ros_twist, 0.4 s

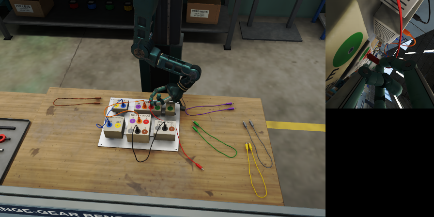R 219 5 921, 49 -84 -22, 15 -17 97, 15, tips 0 29 104, 7 4 149, -8 5 149. Base. Camera 1019 159 1866, -63 -8 -77, -13 99 0

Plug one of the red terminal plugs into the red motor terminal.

twist: {linear: {x: 0.000, y: -0.004, z: -0.031}, angular: {x: 0.00, y: 0.00, z: 0.00}}
gripper: {position: 0.016}
thumb: {thumb_x: 0.000, thumb_y: 0.000, thumb_z: 0.003}
index: {index_x: 0.000, index_y: 0.000, index_z: 0.000}
middle: {middle_x: 0.000, middle_y: 0.000, middle_z: 0.000}
cmd_vel: {linear: {x: 0.000, y: 0.000}, angular: {z: 0.000}}
